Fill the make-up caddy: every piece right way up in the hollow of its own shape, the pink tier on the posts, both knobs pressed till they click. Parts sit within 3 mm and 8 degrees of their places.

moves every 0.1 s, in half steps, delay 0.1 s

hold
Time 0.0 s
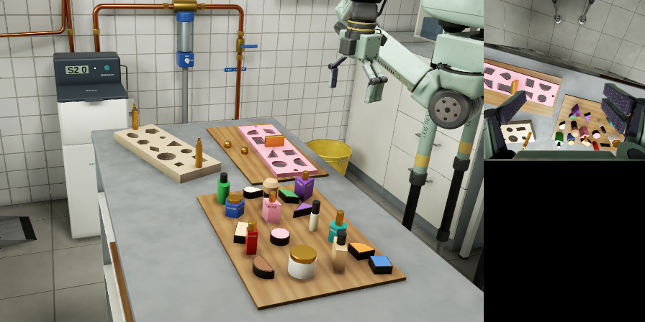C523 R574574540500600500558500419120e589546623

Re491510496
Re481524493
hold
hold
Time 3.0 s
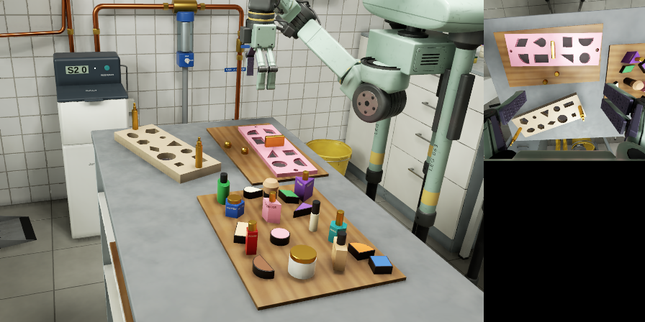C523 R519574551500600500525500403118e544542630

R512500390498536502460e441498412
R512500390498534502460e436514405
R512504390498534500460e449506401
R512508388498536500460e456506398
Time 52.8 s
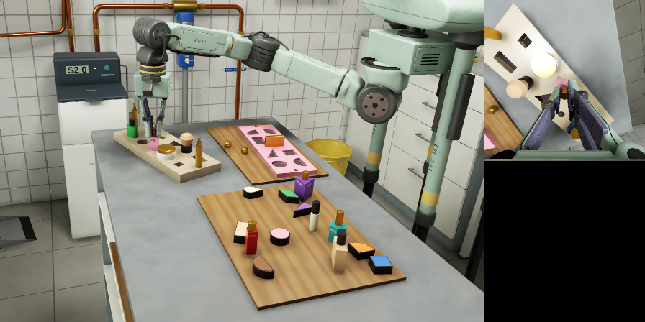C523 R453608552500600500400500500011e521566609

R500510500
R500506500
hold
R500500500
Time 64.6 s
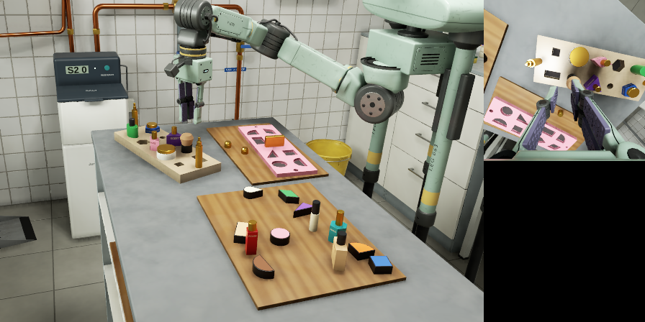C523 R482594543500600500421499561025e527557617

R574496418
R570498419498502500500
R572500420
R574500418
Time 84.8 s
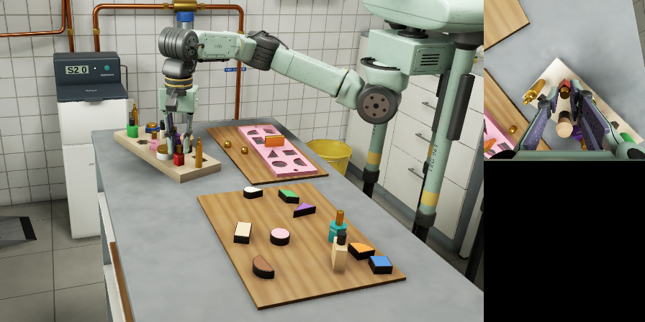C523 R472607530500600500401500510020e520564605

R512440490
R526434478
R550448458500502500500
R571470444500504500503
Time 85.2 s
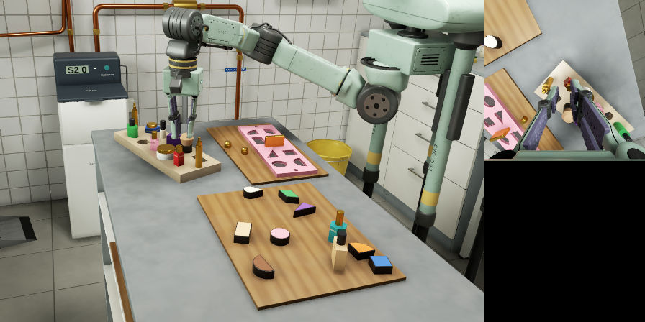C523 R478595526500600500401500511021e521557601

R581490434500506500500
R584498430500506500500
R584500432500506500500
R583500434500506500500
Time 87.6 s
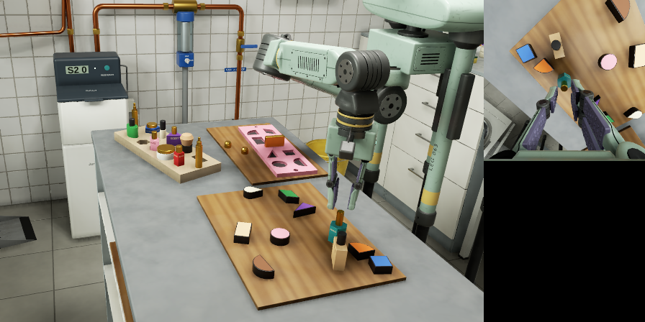C523 R559602460500600500405500530024e528555543

R500518500
R502536500
R502540500
R500530500
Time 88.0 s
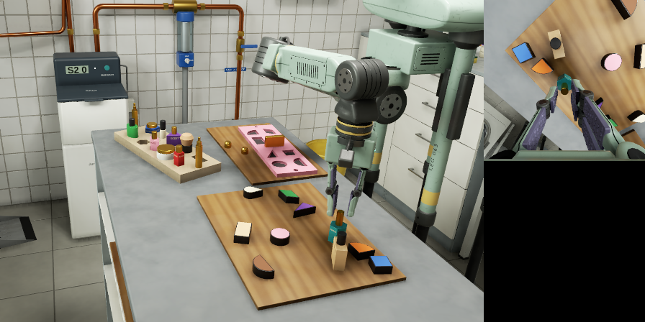C523 R560608460500600500405500530023e527558543

R500516500
hold
R500500500
R500500500500500500476
hold
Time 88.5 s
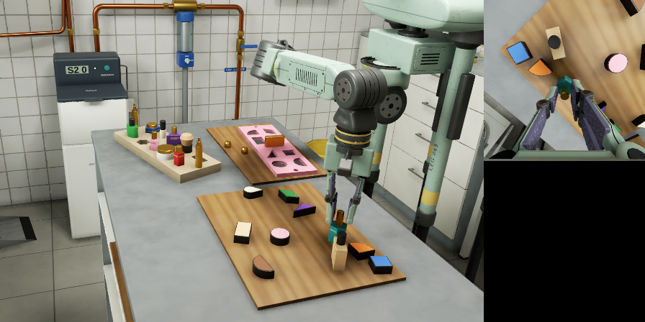C523 R560610460500600500405500530023e527559544

hold
hold
hold
hold
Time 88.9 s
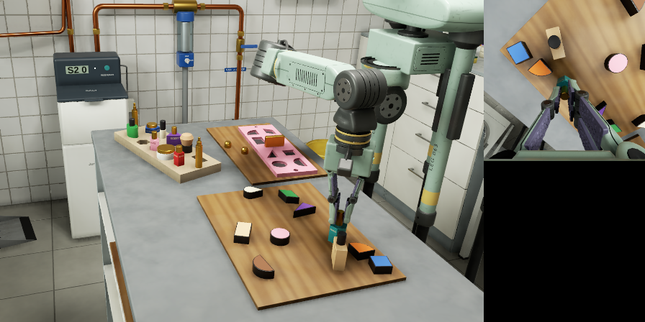C523 R560610460500600500405500530012e527559544

hold
hold
hold
hold
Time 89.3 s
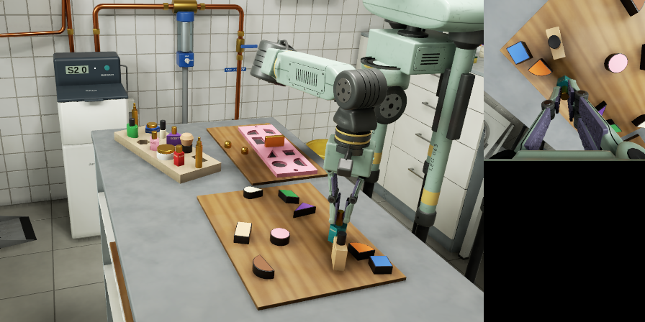C523 R560610460500600500405500530011e527559544

R500478500
R498452502
R490426510
R476414522
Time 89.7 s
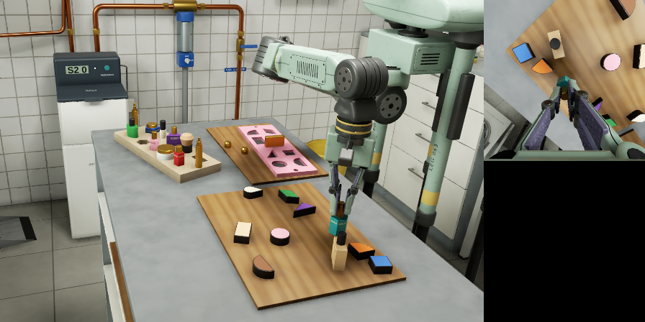C523 R559601460500600500405500530011e528555544

R456414539
R442430552
R427446564
R420462571
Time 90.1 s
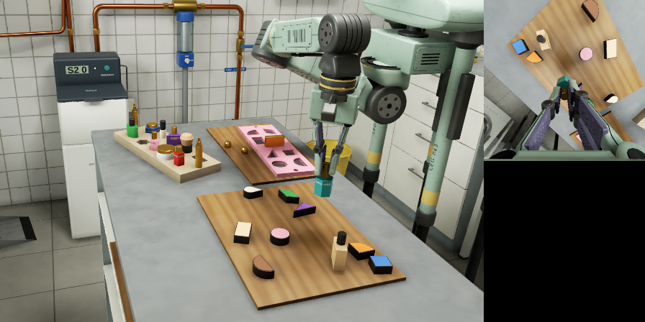C523 R547585471500600499405500530011e526549556

R417476574
R415488574
R413494576e482516574
R415498576e485520570
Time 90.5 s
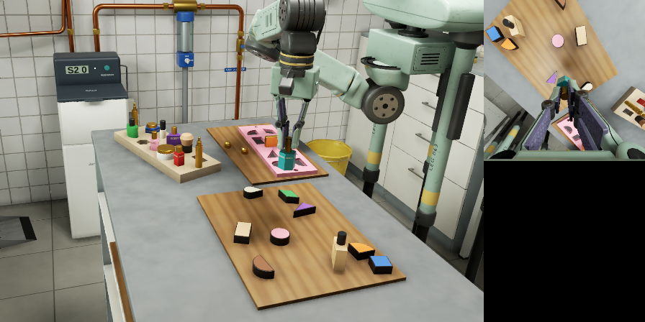C523 R529582487500600499405500530011e522550572

R415500576
R415500576
R413500576
R415502574
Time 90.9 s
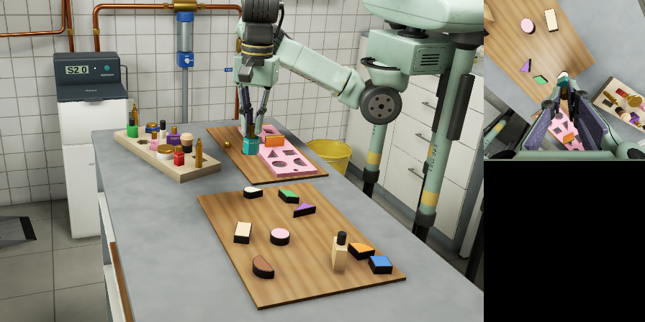C523 R511582503500600499405500530011e520554587

R413502578
R413500578500502502500e512490557
R413500578e515484552
R415498576
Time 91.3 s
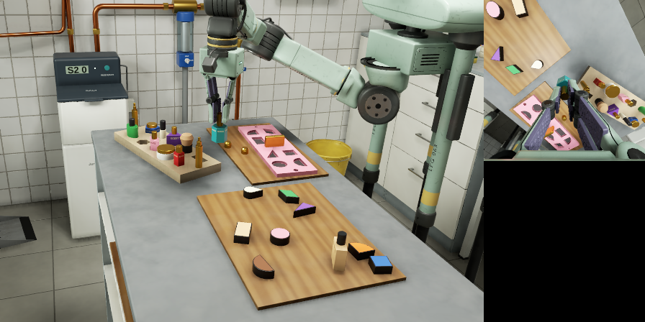C523 R493582519500600499405500531011e522554598

R413500578
R415500576
R415500574
R415502574
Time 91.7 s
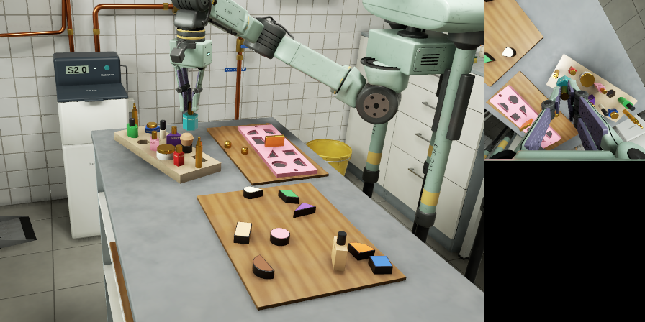C523 R475582535500600499405501531011e523555604

R413508576
R415514578
R417524574
R420534569
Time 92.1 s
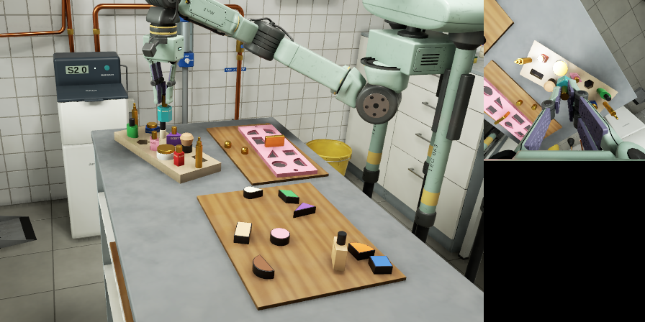C523 R457585551500600499405501531011e522557604

R428552562
R440564548
R462566530
R479558513
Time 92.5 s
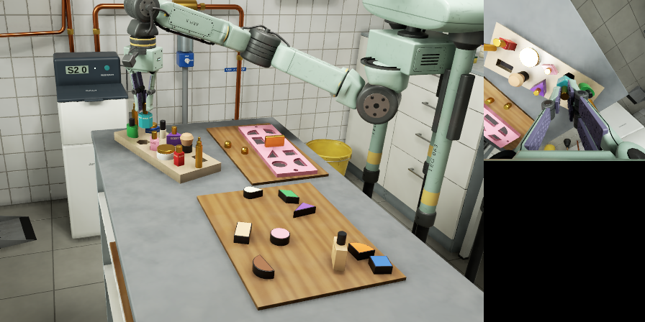C523 R444597562500600499405500531011e520563604

R493544505
R498526502
R500514500
R500508500
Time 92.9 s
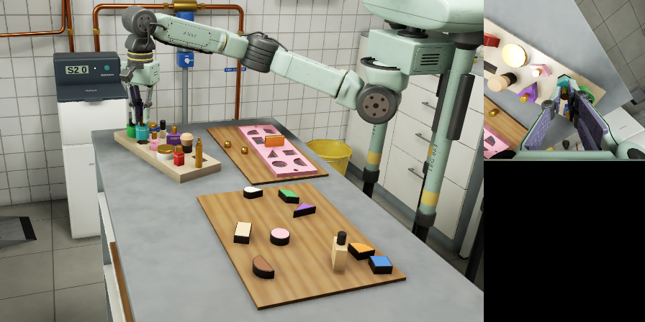C523 R443603563500600500405500531011e520567606

hold
hold
R500500498
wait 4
R500504498
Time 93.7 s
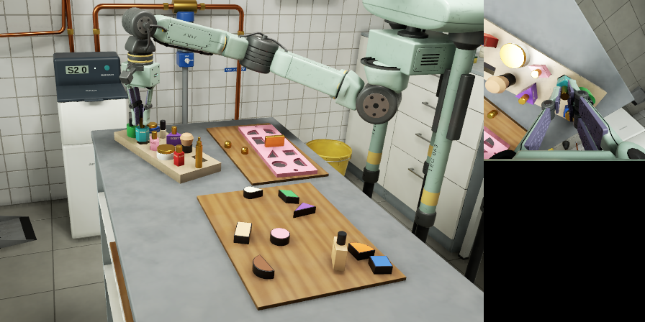C523 R444604563500600499405500531011e520567606

R502506498
R502510498
R500510500
R500512500
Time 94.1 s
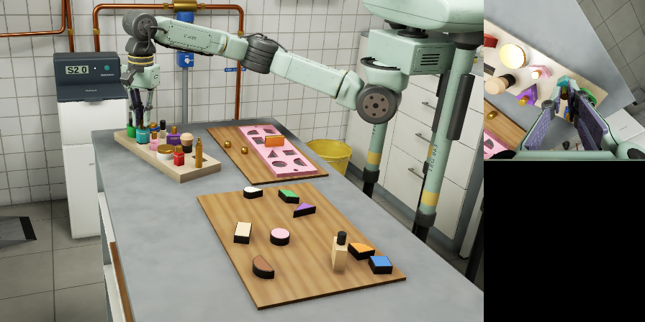C523 R444606563499600500405500531011e520568607

R500512500
R500514500
R500514500
R500510500
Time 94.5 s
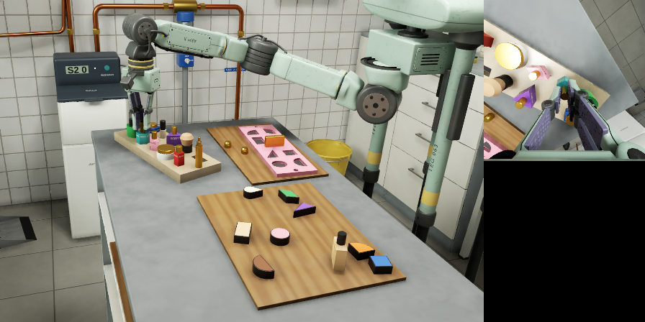C523 R444608563500600500405500531011e519569608

R500508498
hold
hold
hold
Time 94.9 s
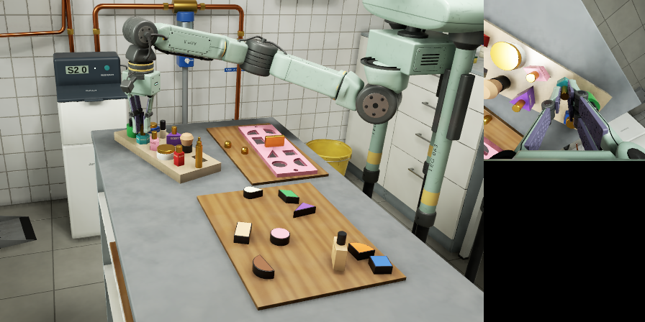C523 R444609563500600500405500531011e519570608

R500500500500500500510
R500500500500500500507
hold
hold
